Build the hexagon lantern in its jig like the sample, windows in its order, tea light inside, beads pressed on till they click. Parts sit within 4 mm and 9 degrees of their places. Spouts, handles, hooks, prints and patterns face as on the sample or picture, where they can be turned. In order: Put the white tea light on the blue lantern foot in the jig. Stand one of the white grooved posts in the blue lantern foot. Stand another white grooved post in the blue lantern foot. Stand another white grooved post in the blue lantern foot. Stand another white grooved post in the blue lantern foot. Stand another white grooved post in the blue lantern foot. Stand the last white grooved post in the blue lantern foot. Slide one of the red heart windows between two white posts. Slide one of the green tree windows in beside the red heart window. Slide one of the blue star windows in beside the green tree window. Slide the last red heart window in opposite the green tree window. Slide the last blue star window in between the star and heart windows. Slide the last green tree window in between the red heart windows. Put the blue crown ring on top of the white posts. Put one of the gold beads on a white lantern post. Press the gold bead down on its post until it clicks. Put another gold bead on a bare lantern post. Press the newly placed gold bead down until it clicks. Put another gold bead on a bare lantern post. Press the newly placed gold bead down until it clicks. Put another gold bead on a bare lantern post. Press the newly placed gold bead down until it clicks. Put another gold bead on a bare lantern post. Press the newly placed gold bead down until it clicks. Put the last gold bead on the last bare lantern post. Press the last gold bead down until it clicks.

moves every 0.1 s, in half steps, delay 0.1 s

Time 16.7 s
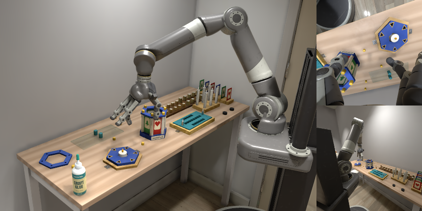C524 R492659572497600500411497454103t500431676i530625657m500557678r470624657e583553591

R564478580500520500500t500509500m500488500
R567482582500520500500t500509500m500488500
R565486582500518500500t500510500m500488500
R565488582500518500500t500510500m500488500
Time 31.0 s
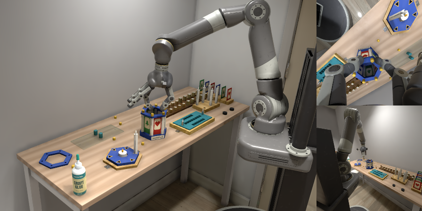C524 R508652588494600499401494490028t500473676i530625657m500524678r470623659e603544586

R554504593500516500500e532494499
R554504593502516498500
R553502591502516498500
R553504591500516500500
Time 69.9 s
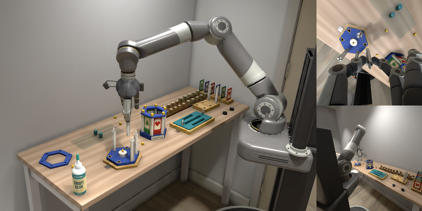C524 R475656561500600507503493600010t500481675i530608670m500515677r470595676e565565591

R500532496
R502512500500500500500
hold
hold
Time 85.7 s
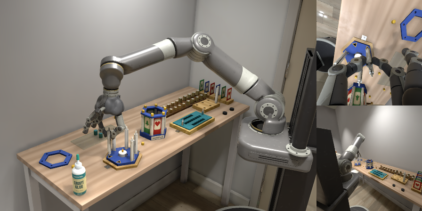C524 R458664541494600502409494542010t500482674i530595676m500515677r470595676e548581585

hold
hold
R502502500500506500500
R502504500500512500500
R500506498502514500500
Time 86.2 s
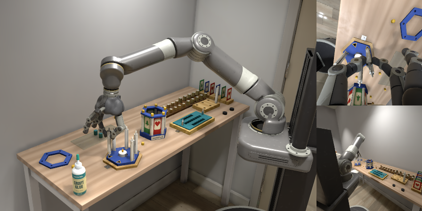C524 R458665541494600503411493544010t500482674i530595676m500515677r470595676e548581585

R500510498502512500500
R502512500500508500500
R502512502
R500510502
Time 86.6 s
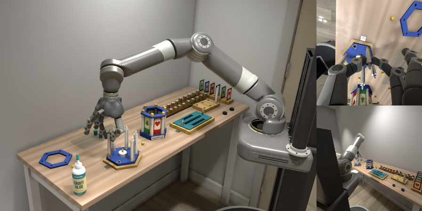C524 R458667541494600504414493551010t500482674i530595676m500515677r470595676e548582584

R500510500
R500510500
R500512502
R500514500
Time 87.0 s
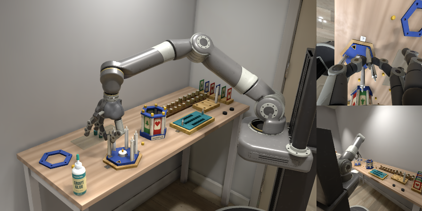C524 R458669541494600504414493551010t500482674i530595676m500515677r470595676e547582584

R500514500
R500514500
R500514500
R500512500
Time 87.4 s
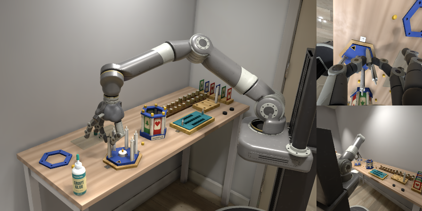C524 R458672541494600504414493551010t500482674i530595676m500515677r470595676e547583585

R500508500
hold
Rt500524488m500462478
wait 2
R500502500
R500500500t500518492m500471486
R500500500t500505498m500491497
Rt500499500m500501500
Rt500498500m500502500
R500500500t500497500m500503500
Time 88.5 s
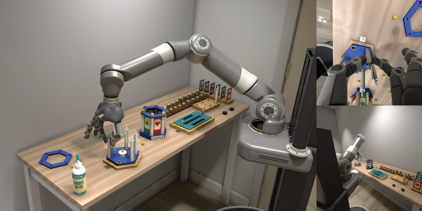C524 R458672541494600504414493551013t500480674i530595676m500517677r470595676e547583585

Rt500496500m500503500
hold
Ri500509496m500503500r500508496
Rt500498501i500519490m500503501r500517491
Rt500498501i500520488m500503501r500517490
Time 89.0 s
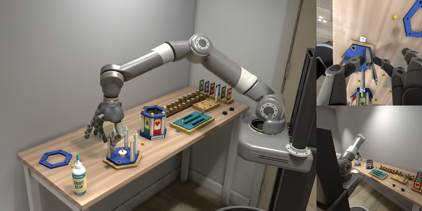C524 R458672541494600504414493551021t500477675i530596675m500520677r470596675e547583585

Rt500498501i500516489m500503501r500516489
Rt500498501i500513490r500514490
Ri500509493
Rr500506495
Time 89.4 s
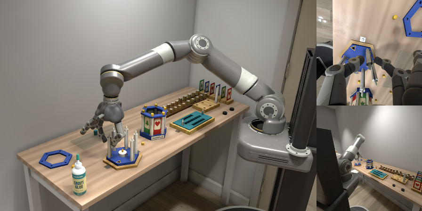C524 R458672541494600504414493551026t500475676i530619662m500524678r470618662e547583585

Ri500502498r500502498
R500496500i500501499r500502498
R500478500i500501499r500505496
R500458500e508490497
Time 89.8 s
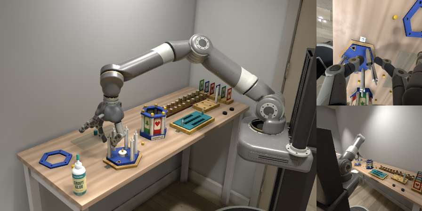C524 R458672541494600504414493551027t500474676i530624658m500524678r470621660e547583585

R502448500r500502498e508486495
R505450506e512482497
R516460515500496500500e519476510
R531472529500490498500
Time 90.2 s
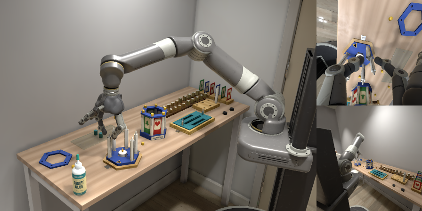C524 R458662541494600503414493551027t500474676i530624657m500524678r470625657e549580584

R549476551500486498500
R565478570500486500500
R574480577500486500500e575454563
R574484579500488498500
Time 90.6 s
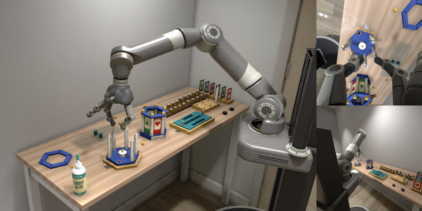C524 R468656551494600503410493543027t500474676i530624657m500524678r470625657e560571593

R572488579500488498500
R572490579500490498500
R572490581500490498500e578472540
R572492581498490496500
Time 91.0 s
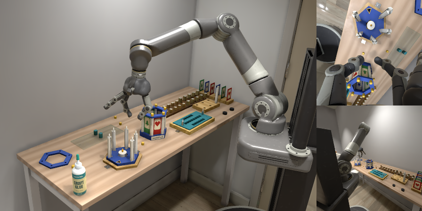C524 R484653569493600503406493534027t500474676i530624657m500524678r470625657e578561604

R572494581498492496500
R572494581500492498500
R570496581502492500500e580482518
R571496583500492498500e578488518
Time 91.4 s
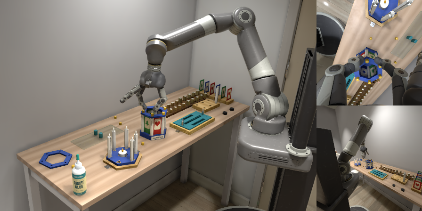C524 R500651587494600501404493527027t500474676i530624657m500524678r470625657e597556610

R571498583500494498500e576492514
R572498581500494498500
R572498581500494498500
R571500583500494498500
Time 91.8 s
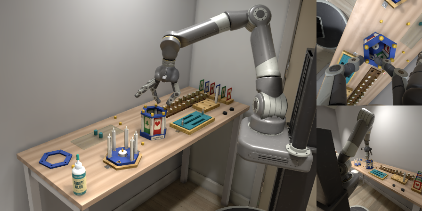C524 R516651605493600501403493522027t500474676i530624657m500524678r470625657e615553613

R571500583500494498500e567504511
R570500581500494498500e565508512
R570502581502496498500e561510508
R570504581502496498500
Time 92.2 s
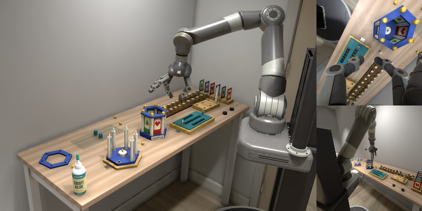C524 R532651623493600500402493517027t500474676i530624657m500524678r470625657e631554615

R570502581500496498500
R569502584500496498500
R569504582
R570504581502498500500e547516503
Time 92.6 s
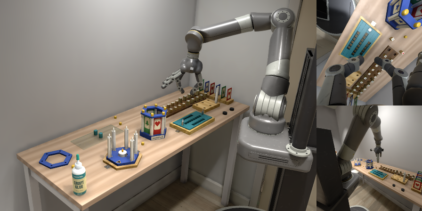C524 R548651642494600500401494514027t500474676i530624657m500524678r470625657e644557616

R571504583502498500500e545518506
R571506583e537516504
R569508582e531514505
R569508582e529516507
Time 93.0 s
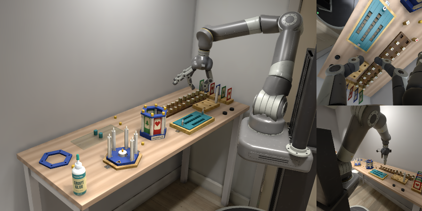C524 R563652660493600500401493512027t500474676i530624657m500524678r470625657e654561617

R571508583e523514506
R570508581e512506501
R569508582e506506503
R569510582e509516511
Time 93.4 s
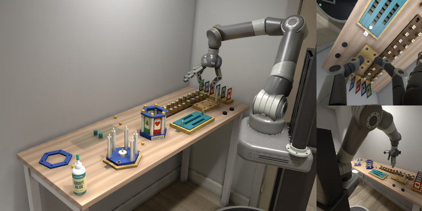C524 R579654678493600500401493512027t500474676i530624657m500524678r470625657e659564619

R568514580e514524519
R562514572e514526523
R546514554
R527512533
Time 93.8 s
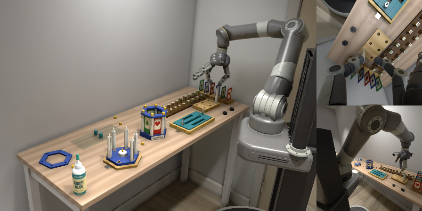C524 R594657696493600500401493512027t500474676i530624657m500524678r470625657e662569623

R512506515
R504502504
hold
hold
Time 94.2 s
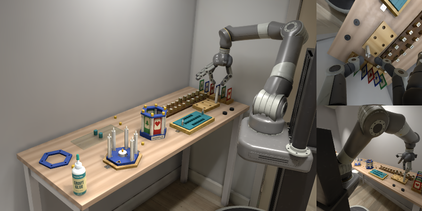C524 R598659700494600500401494512027t500474676i530624657m500524678r470625657e663570624

R498514500e494496499
R500528500502500500500e486490497
R500534500e484490498
R500534500e484490500
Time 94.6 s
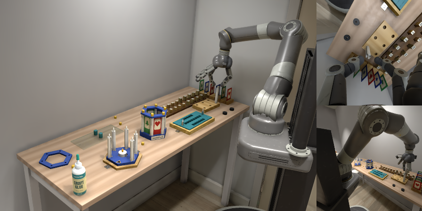C524 R598662700494600501401494512027t500474676i530624657m500524678r470625657e661569624

R498532498e486494501
R500528500e490498503
R500522500e490498503
R500518500e492498501
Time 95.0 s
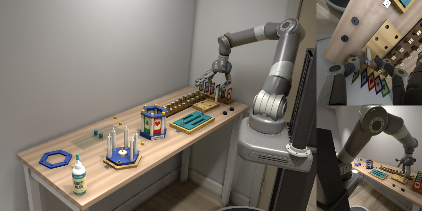C524 R598669700494600501401494512027t500474676i530624657m500524678r470625657e658568625

R500512498e496498500
hold
R500498500
Rt500504500m500495500
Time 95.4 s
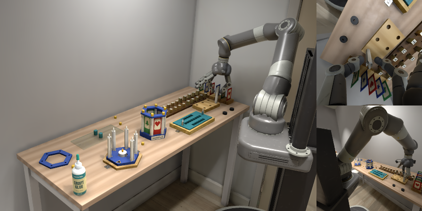C524 R598672700494600501401494512027t500474676i530624657m500524678r470625657e657568625

Rt500505500
Rt500505500m500495500
Rt500505500m500494500
Rt500505500m500495500
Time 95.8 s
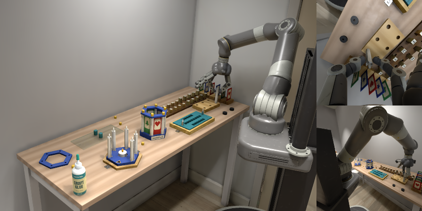C524 R598671700494600501401494512017t500478676i530624657m500519678r470625657e657568625

Rt500503499m500496498
Rt500510496i500496504m500484493r500495504
Rt500517492i500493506m500473487r500493506
Rt500518492i500493506m500472487r500493506
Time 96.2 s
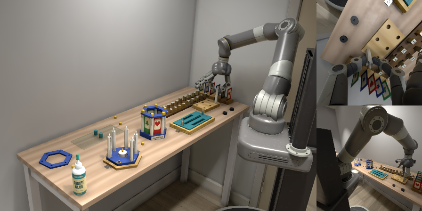C524 R598671700494600501401494512010t500482675i530621660m500515677r470621660e657568625

Rt500518492i500492506m500472487r500492506
Ri500492506r500492506
Ri500492506m500473487r500492506
Ri500492505r500492505
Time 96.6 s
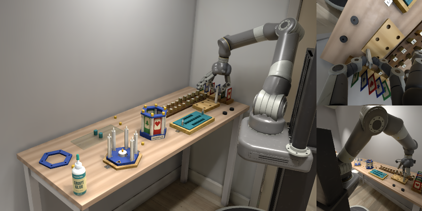C524 R598672700494600501401494512010t500482675i530613667m500515677r470613666e657568625

R500496500i500492505r500492505
R500470500r500492505e482478484
R498440498500498500500i500494503m500474487r500492504e462456466
R488422485500496500500e447444453
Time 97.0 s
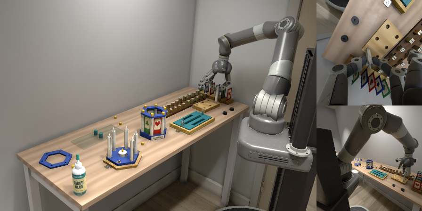C524 R598667700494600501401494512010t500482675i530604672m500515677r470604672e656566624

R477420474500492500500i500496502r500496502e438440446
R457428456500486498500i500495502r500495502e432442441
R443440437500480498500e429448435
R436454428500478498500e441458436
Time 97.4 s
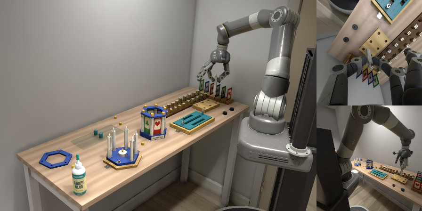C524 R589649691494600501400494501010t500482675i530597675m500515677r470596676e639550608

R434462426500478498500i500497501e458470446
R432470424498478500500
R430474423498478500500
R430478421498478498500
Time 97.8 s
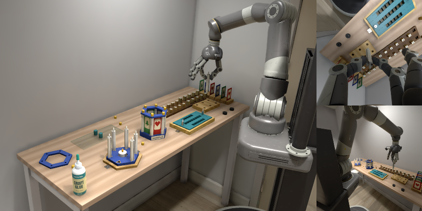C524 R576643676495600500401495486010t500482675i530595676m500515677r470595676e632545598

R430480419498478498500
R432482420498478500500
R432484420498478500500
R430486421498478500500
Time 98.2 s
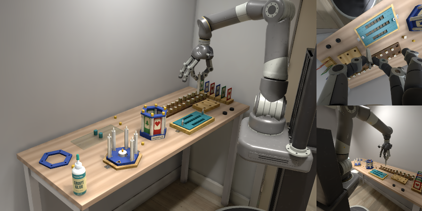C524 R561638658496600499405496470010t500482675i530594676m500515677r470595676e626542588

R430488419498478500500e485494475
R431488418500478500500e488496481
R432490420500478500500
R431492418498478500500
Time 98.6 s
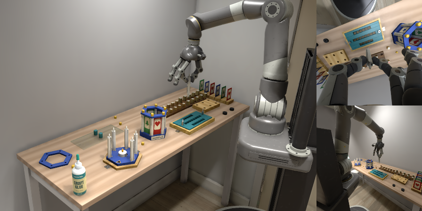C524 R545636640497600499411497454010t500482675i530594676m500515677r470595676e622540582

R431492418498478500500
R431492418498478502500
R431492418498478502500
R433492416498478500500
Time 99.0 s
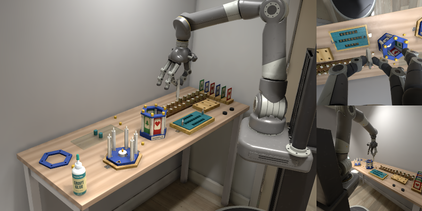C524 R530634622497600497420496440010t500482675i530594676m500515677r470595676e619541582

R433494416498478500500
R431496416498478502500e470514541
R433498416498476502500e462518542
R435498416498476502500e453518535
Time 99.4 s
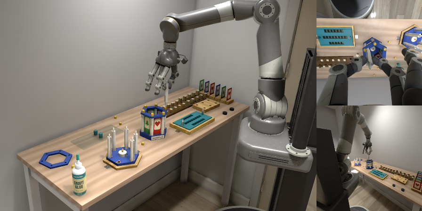C524 R515633603498600496432496427010t500482675i530594676m500515677r470595676e613543589

R433498414500478502500e444520528
R435498414500478502500
R435500414498478502500
R437502414498478500500
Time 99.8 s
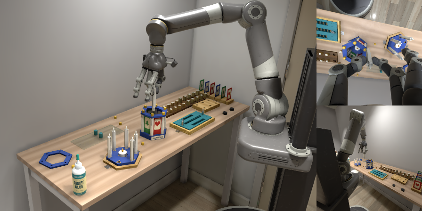C524 R501633584498600496446495416010t500482675i530594676m500515677r470595676e601548596

R437504414498478502500
R437506414498478502500
R441508411498478502500
R441514411498478502500e424538486
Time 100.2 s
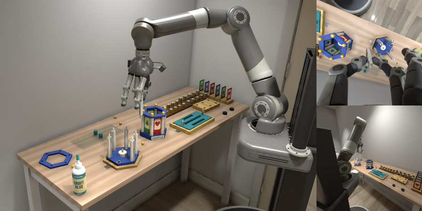C524 R485634562499600494463494407010t500482675i530594676m500515677r470595676e580556595

R443518411500480502500e426540479
R447526413500484504500e431540471
R451536414498488504500
R460554424
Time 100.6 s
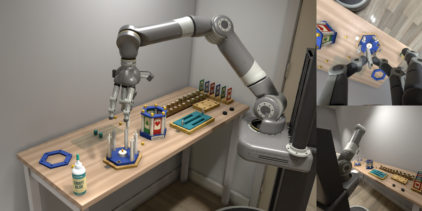C524 R475639545499600494474494404010t500482675i530594676m500515677r470595676e567563591

R467570435
R479584454500500502500
R491590473
R499574488
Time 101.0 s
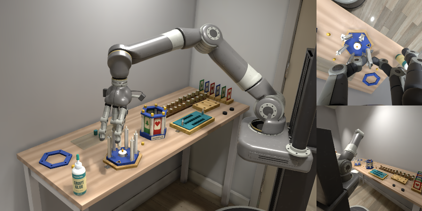C524 R468655532499600495475495403010t500482675i530594676m500515677r470595676e556572584

R500550500e489518515
R500524502
hold
hold
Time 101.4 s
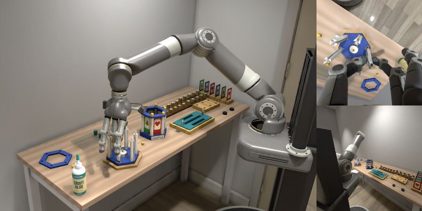C524 R468665531498600494475494403010t500482675i530594676m500515677r470595676e552576586

hold
R500500502
R500504502498498500500
R500508502498494500500
R500510504498494500500
